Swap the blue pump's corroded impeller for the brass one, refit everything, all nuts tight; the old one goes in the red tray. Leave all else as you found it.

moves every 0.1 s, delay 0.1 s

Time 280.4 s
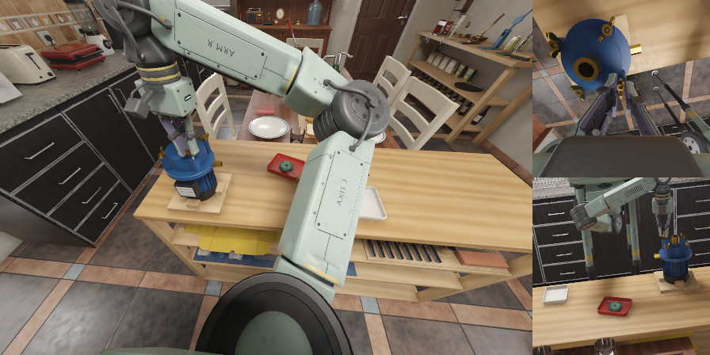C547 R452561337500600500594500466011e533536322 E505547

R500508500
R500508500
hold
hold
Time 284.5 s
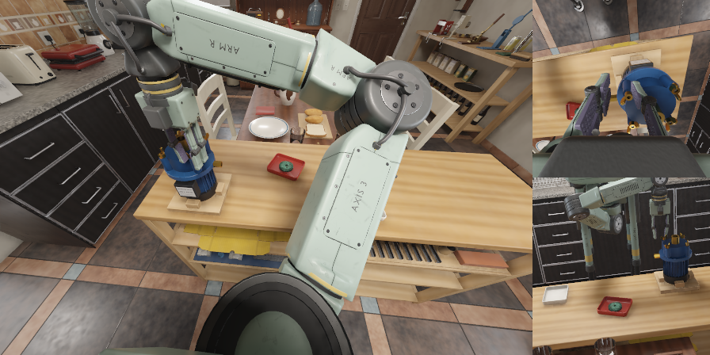C547 R452563333500600499403500526036e537527315 E505547

R505500523
R510501522
R516501514
R521500503
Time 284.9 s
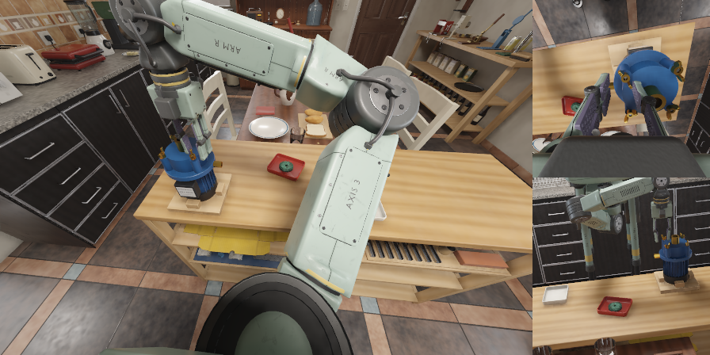C547 R456564341500600499403500526037e538530316 E505547

R522499493
R520500486
R510500481
R500500479
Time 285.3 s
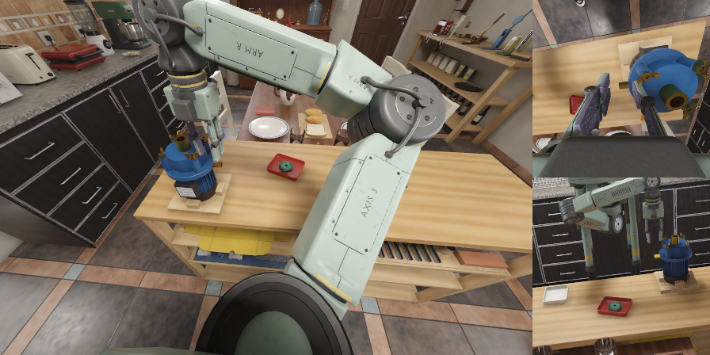C547 R463564336499600500404499526037e545531311 E505547

R491499479
R486500481
R480500491
R477500501e480496510
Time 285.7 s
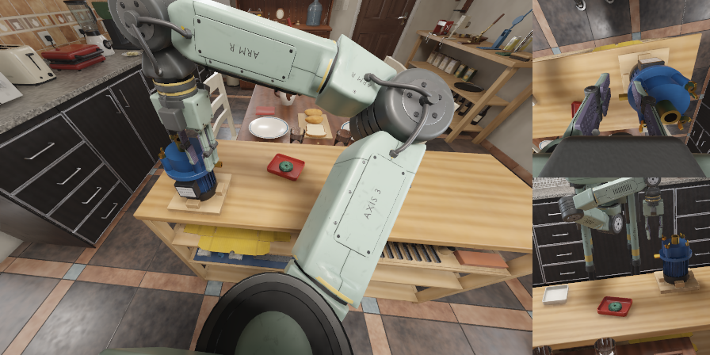C547 R458564329500600500404500526036e542528312 E505547

R480500511e481500511
R487500518
R496500522
R504500523
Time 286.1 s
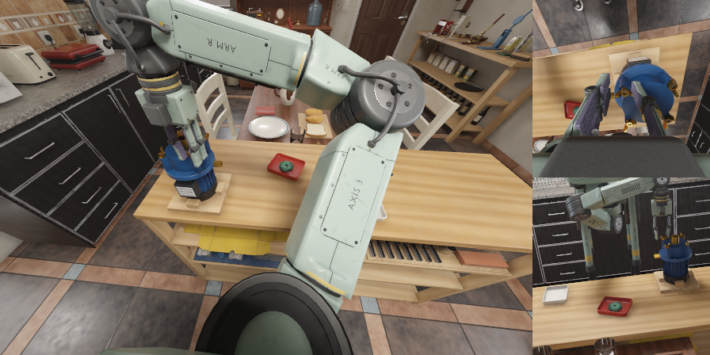C547 R452563335500600499403500526036e536527316 E505547

R512500519
R519500512
R523500503
R522500494
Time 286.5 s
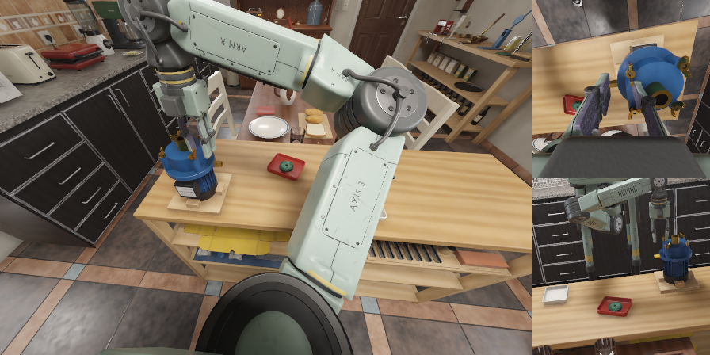C547 R459563341499600500403500526037e541530314 E505547

R515500485
R506500479
R498500477
R493500478
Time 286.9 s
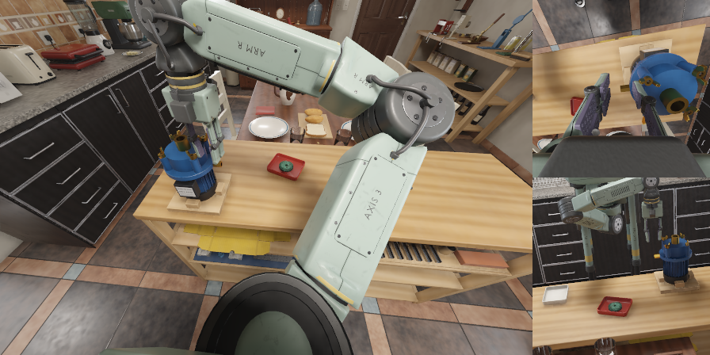C547 R462563333500600500404500526036e546529310 E505547

R486500485
R479500494e484497510
R477500503e479505518
R479500510e479511521
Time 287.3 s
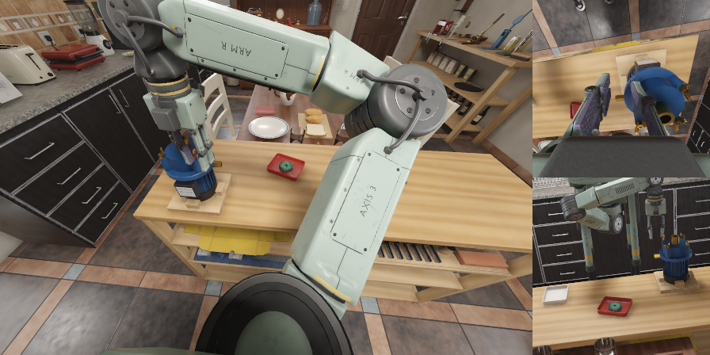C547 R456564330500600500404500526036e542528312 E505547

R488500518e485511516
R498500522e494508508
R507500522
R512501520
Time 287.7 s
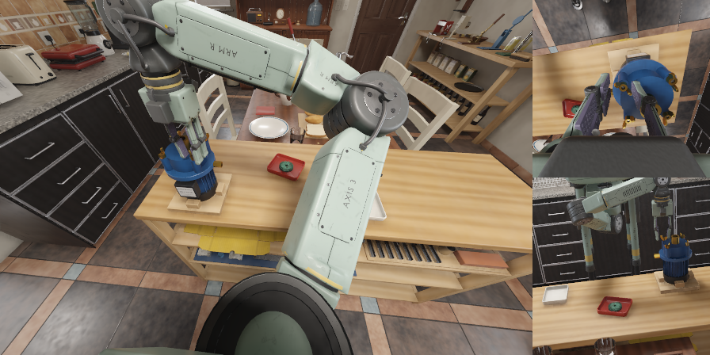C547 R453563338500600499403500526036e536532318 E505547

R518501511
R521500501
R521499491
R517500484
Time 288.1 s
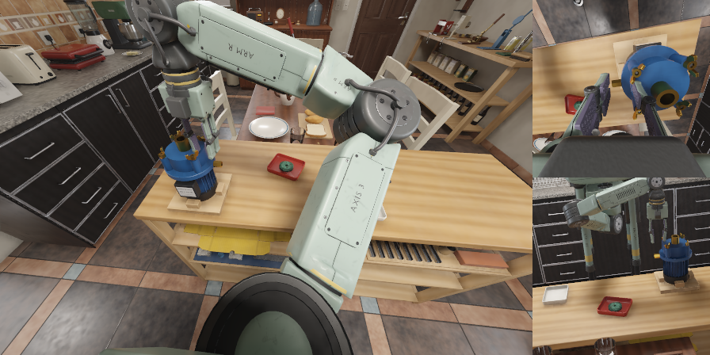C547 R461564339499600500404499526037e543534316 E505547

R507500480
R497500479
R489499481
R485499485
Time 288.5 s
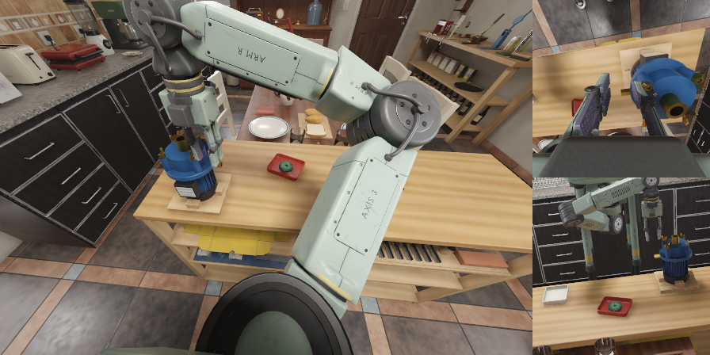C547 R462564332500600500404500526036e545533313 E505547

R488500487
R492501488
R485500495e488498506
R476500504e478497511
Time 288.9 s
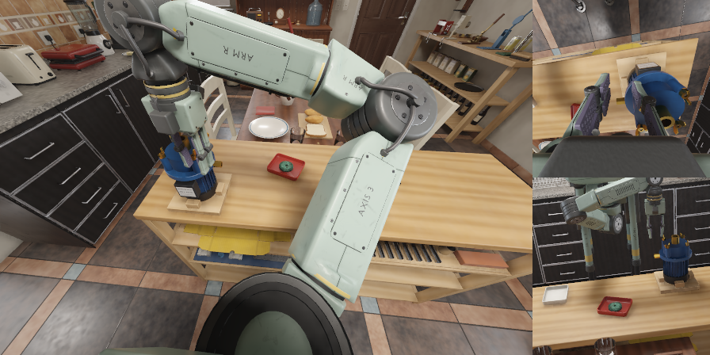C547 R457564327500600500403500526036e542530314 E505547

R480500515
R492500521
R501502521
R503504517
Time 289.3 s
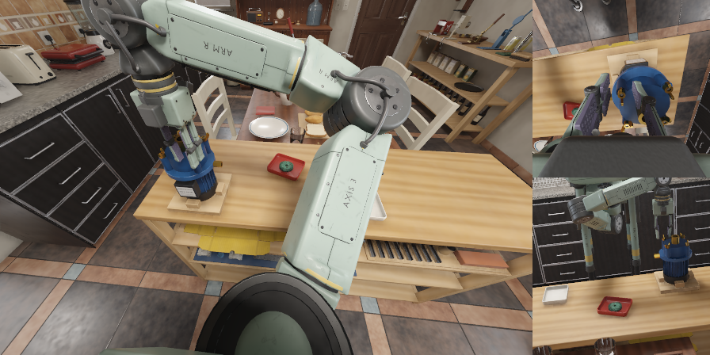C547 R451564334500600499403500526036e535530318 E505547

R502504510
hold
hold
R500500500501500500464
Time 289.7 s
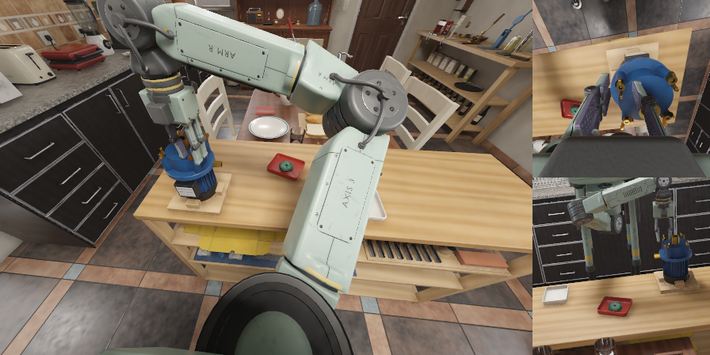C547 R451565337500600500403500526036e535531318 E505547

R500500500
R500499500500500500500
hold
R500500500
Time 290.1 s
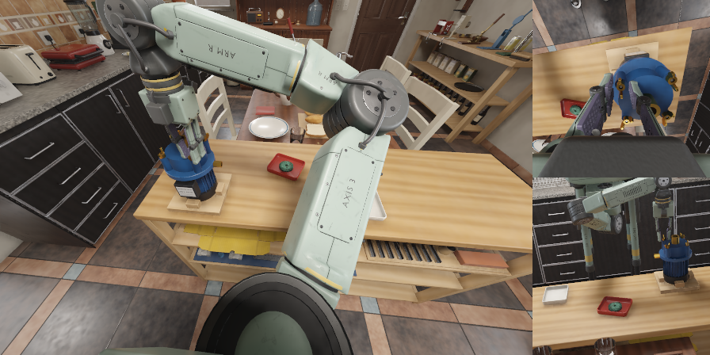C547 R451564337500600500403500526021e535531318 E505547

hold
hold
hold
hold
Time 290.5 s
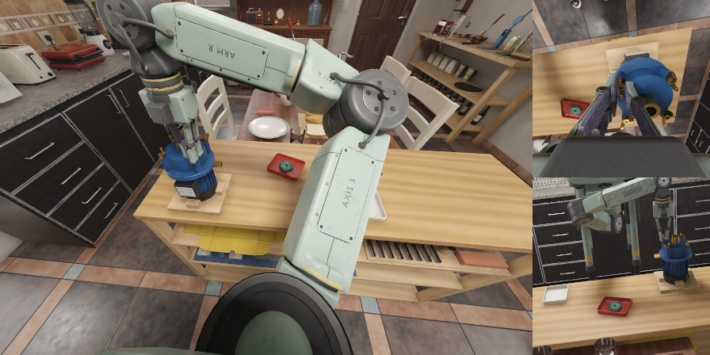C547 R451565337500600500403500526012e535531318 E505547

hold
hold
hold
R500500500500515500500
R500501500500530500500e501495497
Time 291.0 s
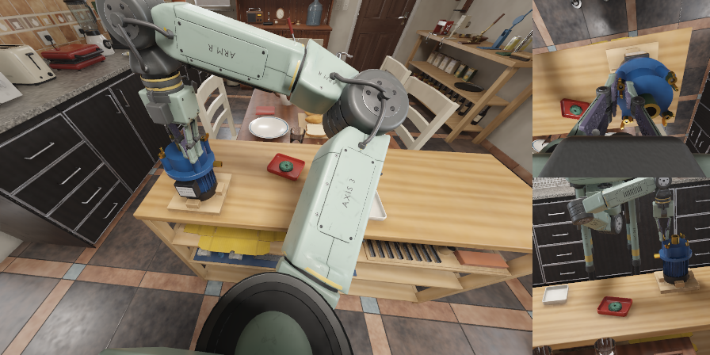C547 R451565337500600500404500528011e535530317 E505547

R500501500500536500500e501499499
R500501500500536500500e501497498
R500501500500535500500e500500500
R500501500500536500500e500498498
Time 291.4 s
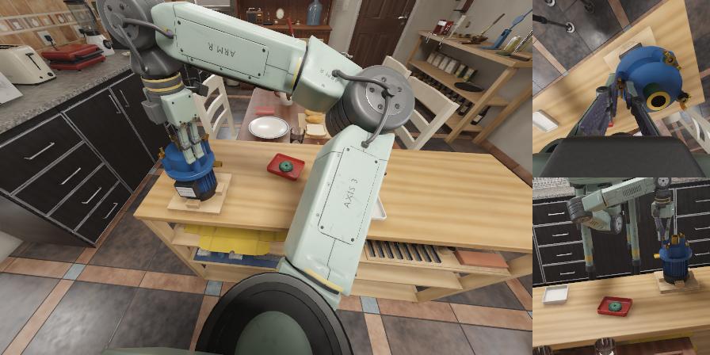C547 R451565337500600500431500572011e536529317 E505547

R500501500500536500500
R500501500500535499500e500490493
R500501500500522499500
hold
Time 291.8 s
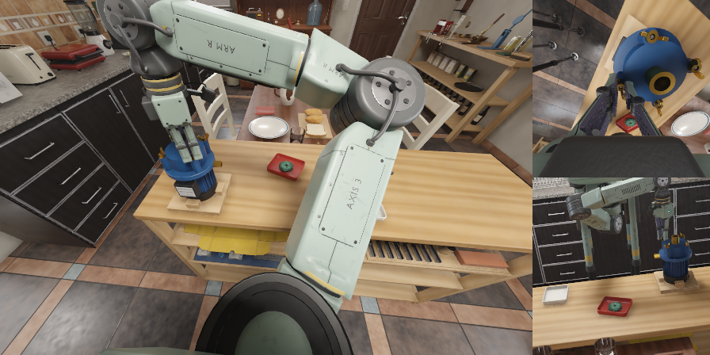C547 R451565337500600501471499596011e536526315 E505547

R500501500499503500500
hold
hold
R500501500499501500515
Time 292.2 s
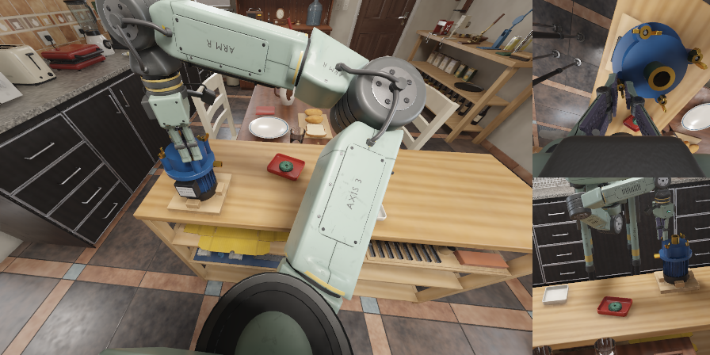C547 R451565337500600501474499597011e536526315 E505547

hold
hold
hold
R500499500
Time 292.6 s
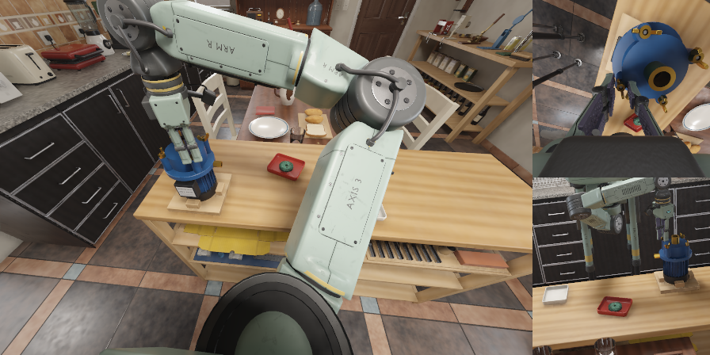C547 R451565337500600500475500597026e536526315 E505547

hold
hold
hold
R500488500
R500476500500500500505
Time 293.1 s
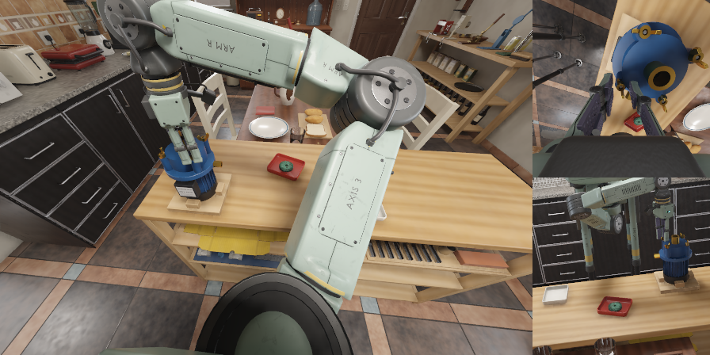C547 R452564337500600500475500597026e536526314 E505547

R500467498501499500500e493489496
R501466496501498500517e493489496
R503472492500496500500e495491496
R504481489500494499520
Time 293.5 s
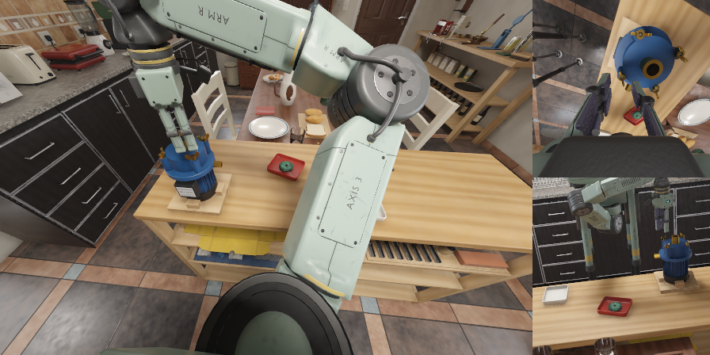C547 R452551336499600500473499596040e534521312 E505547

R504487488500493499500
R504489488500493500520
R504490489500494500500
R504491489499494500519
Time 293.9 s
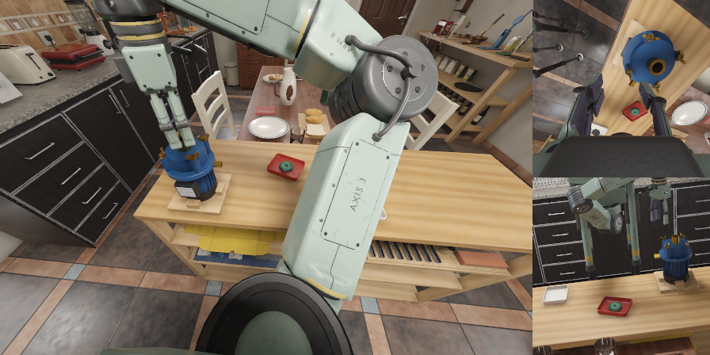C547 R453545331500600501464499593065e534520311 E505547

R503492489499494500500
R503492490500494500500
R502495494
hold
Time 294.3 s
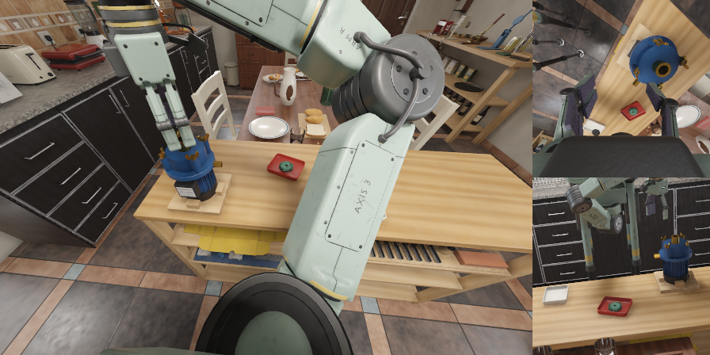C547 R455542326500600501456499590080e535520310 E505547

hold
hold
hold
hold
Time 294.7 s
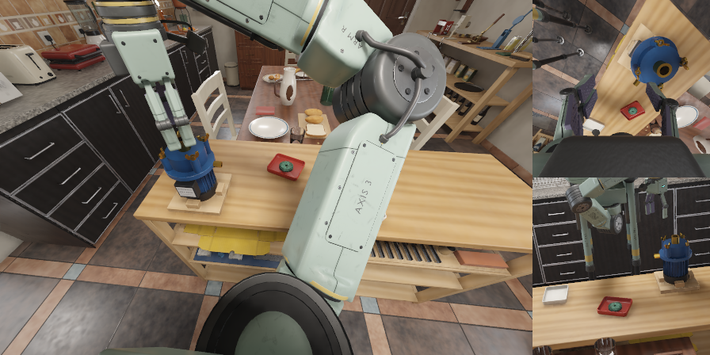C547 R455542326500600500456500590080e535520310 E505547

hold
hold
hold
hold
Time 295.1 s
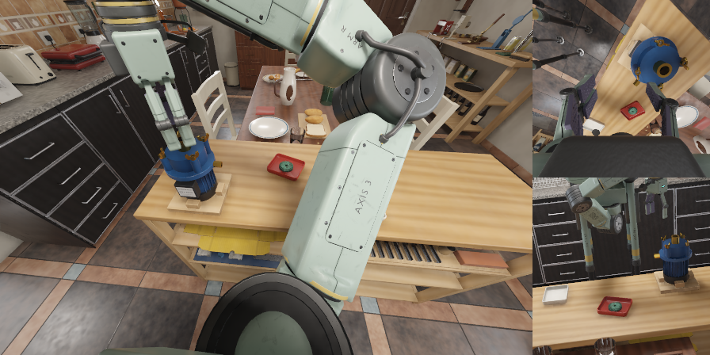C547 R455542326500600500456500590080e535520310 E505547

hold
hold
hold
hold
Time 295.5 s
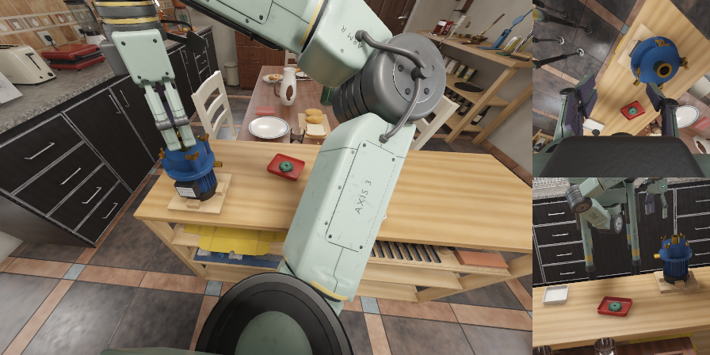C547 R455542326500600500456500590080e535520310 E505547

done
